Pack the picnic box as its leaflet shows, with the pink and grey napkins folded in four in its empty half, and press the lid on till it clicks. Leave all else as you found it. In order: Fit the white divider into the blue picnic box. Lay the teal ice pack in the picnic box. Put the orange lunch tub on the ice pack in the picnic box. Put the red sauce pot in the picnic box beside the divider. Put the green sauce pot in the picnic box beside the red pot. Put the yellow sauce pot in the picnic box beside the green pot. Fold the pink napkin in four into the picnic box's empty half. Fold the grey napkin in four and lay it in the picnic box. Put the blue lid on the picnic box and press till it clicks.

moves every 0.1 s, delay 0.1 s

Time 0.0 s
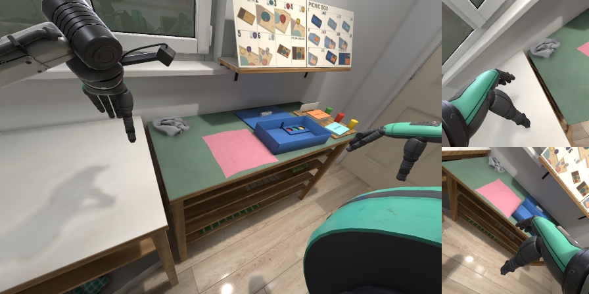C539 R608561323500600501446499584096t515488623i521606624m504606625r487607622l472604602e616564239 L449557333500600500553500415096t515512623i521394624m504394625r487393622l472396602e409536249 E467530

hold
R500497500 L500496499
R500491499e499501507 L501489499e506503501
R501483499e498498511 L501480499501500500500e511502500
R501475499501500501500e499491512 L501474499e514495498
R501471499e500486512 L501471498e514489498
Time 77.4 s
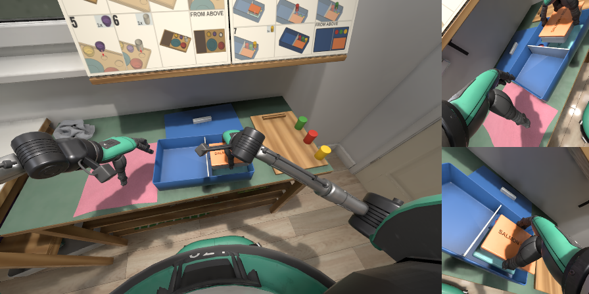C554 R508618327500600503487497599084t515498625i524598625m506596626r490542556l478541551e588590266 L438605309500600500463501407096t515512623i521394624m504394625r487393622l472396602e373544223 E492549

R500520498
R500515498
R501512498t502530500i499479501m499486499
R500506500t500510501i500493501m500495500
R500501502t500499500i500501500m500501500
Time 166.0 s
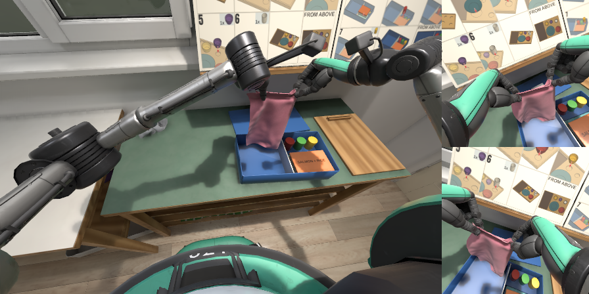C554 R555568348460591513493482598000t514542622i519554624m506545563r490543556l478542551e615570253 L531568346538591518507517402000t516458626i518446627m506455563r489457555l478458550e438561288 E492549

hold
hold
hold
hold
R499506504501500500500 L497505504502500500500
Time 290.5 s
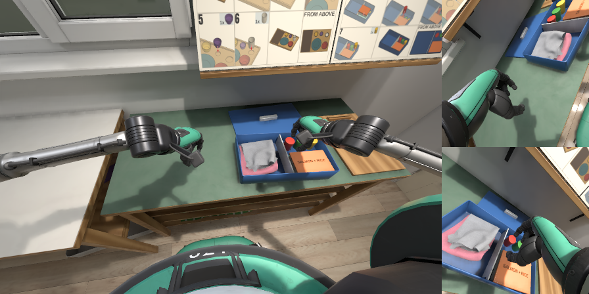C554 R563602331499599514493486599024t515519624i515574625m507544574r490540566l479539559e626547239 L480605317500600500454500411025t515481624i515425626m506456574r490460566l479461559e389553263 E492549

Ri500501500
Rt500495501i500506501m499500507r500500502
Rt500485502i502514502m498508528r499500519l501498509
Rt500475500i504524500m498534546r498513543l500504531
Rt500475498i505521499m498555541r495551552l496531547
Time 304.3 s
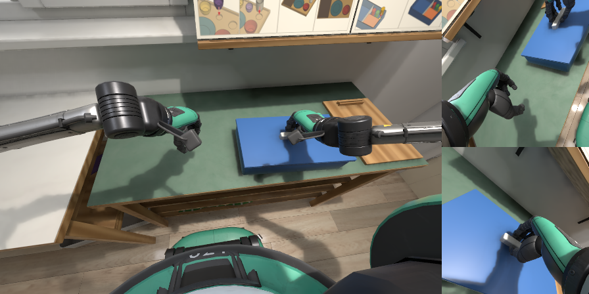C557 R559602329501598517490483598013t514533623i520561626m504561625r487562622l472557609e621510261 L481589311500600500454500411025t515481624i515425626m506456574r490460566l479461559e388547263 E492549

R500497499
R500492498
R500492498
hold
hold
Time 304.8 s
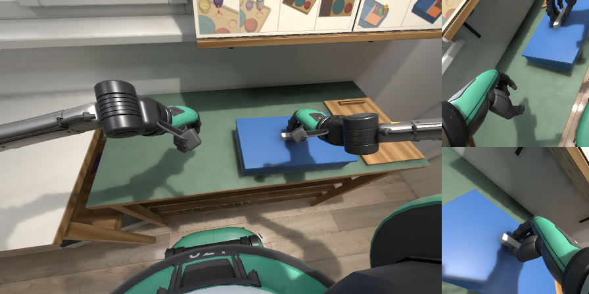C557 R559601327500599515491485598014t514532624i520560626m504561626r487562622l473557609e620506258 L481589311500600500454500411025t515481624i515425626m506456574r490460566l479461559e388547262 E492549

hold
R499500501t502516494m500496498e499500503
R499504500t502512496i500493498m500497499r500498499
Rt500504499i500498500m500499500r500499500
Rt500499500i500501500m500501500r500501500l500501500
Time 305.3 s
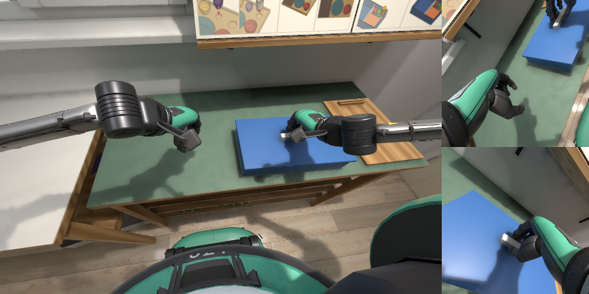C557 R559602327500599516491484598014t514532624i521560626m504561625r487561622l473557609e620508259 L481589311500600500454500411025t515481624i515425626m506456574r490460566l479461559e388547262 E492549

Rt500499500i500501500m500502500r500502500l500502500
Rt500498500i500502500m500502500r500502500l500503500
Rt500498500i500502500m500503500r500503500l500503500
Rt500495500i500507499m500505500r500505500l500507500
Rt501491500i500510499m500509500r500509500l499514500
Rt501493500l499513500
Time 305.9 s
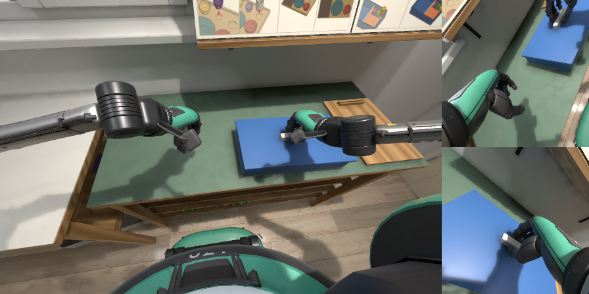C557 R559602327500599516491484598022t514528624i521564626m504565626r487566622l473561609e620508260 L481589311500600500454500411025t515481624i515425626m506456574r490460566l479461559e388547262 E492549

Rl500509500
Ri500501500
Rt500498500
Rt500497501
hold
R501499500
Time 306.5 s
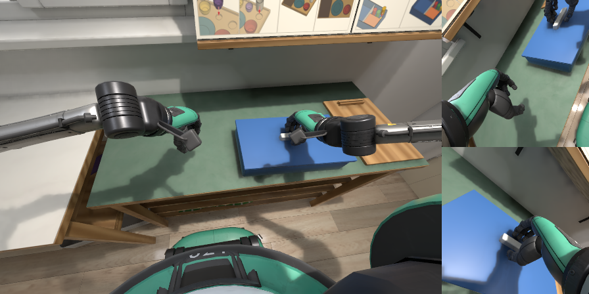C557 R559602327500599516491484598035t515522624i521572625m504573626r487573622l472575609e621508260 L481589311500600500454500411025t515481624i515425626m506456574r490460566l479461559e388547262 E492549

R504489501
R508477502
R515472503t500501500
R523472504
R533476504e484463474
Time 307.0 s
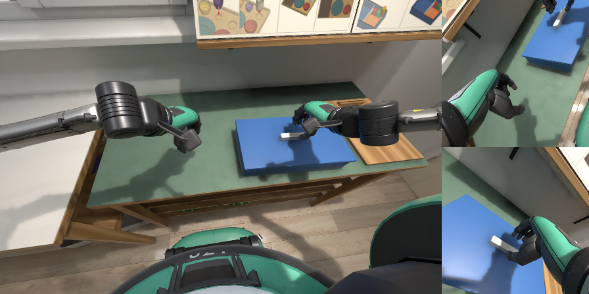C557 R564593328500599516491484598037t515520625i521572625m504573626r487573622l472575609e618497255 L481589311500600500454500411025t515481624i515425626m506456574r490460566l479461559e388547262 E492549

R541479503
R545482501
R546483498
R546485494
R546486491
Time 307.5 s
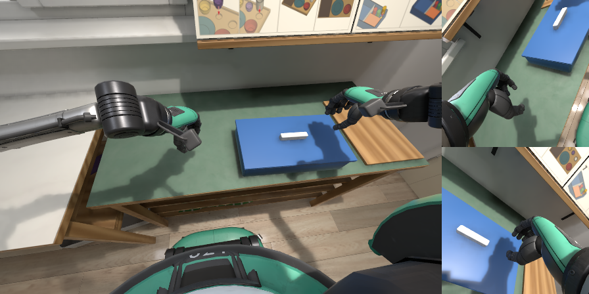C557 R586583329500599516491484598037t515521625i521572625m504573626r487573622l472575609e611483240 L481589311500600500454500411025t515481624i515425626m506456574r490460566l479461559e388547262 E492549

R546487489
R546488488
R546488488
R543489489
R527493493
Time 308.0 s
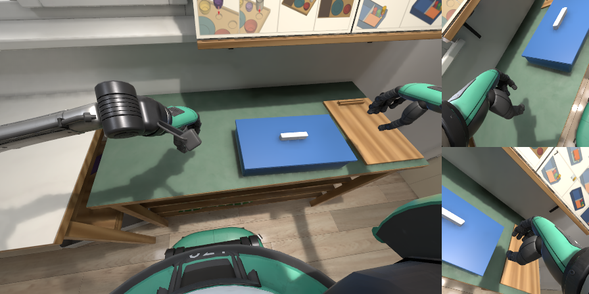C557 R610576323500599517491484598037t515521625i521572625m504573626r487573622l472575609e608480228 L481589311500600500454500411025t515481624i515425626m506456574r490460566l479461559e388547262 E492549

R510498497
hold
hold
hold
hold
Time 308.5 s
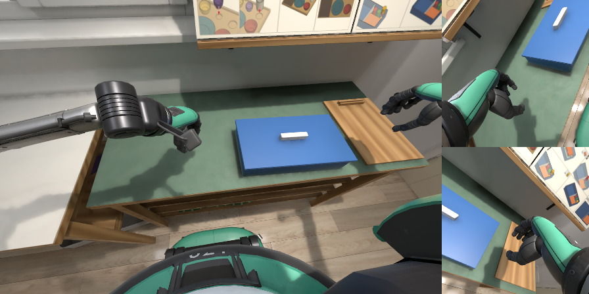C557 R615575322500599516491484598037t515521625i521572625m504573626r487573622l472575609e607479226 L481589311500600500454500411025t515481624i515425626m506456574r490460566l479461559e388547262 E492549

hold
hold
hold
hold
hold
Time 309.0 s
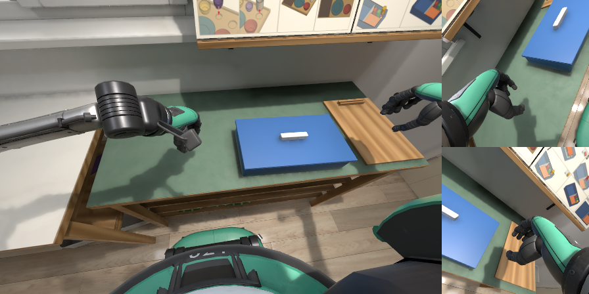C557 R615575322500599516491484598037t515521625i521572625m504573626r487573622l472575609e607479226 L481589311500600500454500411025t515481624i515425626m506456574r490460566l479461559e388547262 E492549

hold
hold
hold
hold
hold
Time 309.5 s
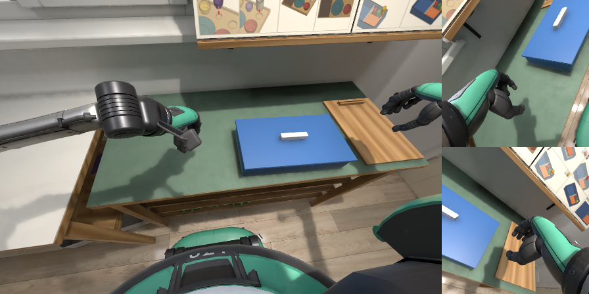C557 R615575322500599516491484598037t515521625i521572625m504573626r487573622l472575609e607479226 L481589311500600500454500411025t515481624i515425626m506456574r490460566l479461559e388547262 E492549

done
